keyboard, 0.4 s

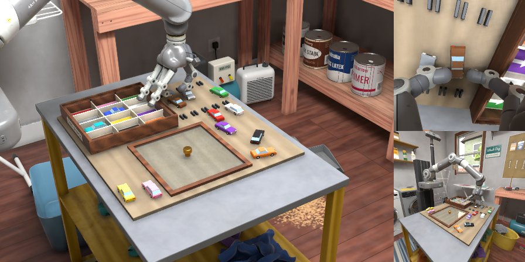R -99 859 1637, -6 100 -5, -75 -7 -66, 22, tips 0 -24 158, 30 124 157, 0 22 160, -30 123 159. Base. Camera 914, -2 52 85, 100 4 0

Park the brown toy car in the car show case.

> f1
